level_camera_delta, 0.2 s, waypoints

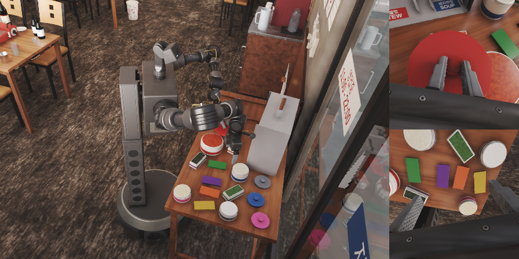R 260 1111 1099, 0 100 0, 14 0 -99, 110. L 289 1279 1509, 42 71 -57, -80 0 -59, 24. Base. Camera 1411, 4 66 75, 100 -7 0

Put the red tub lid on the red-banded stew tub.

R500500500 L498497489500500500476 B500500500
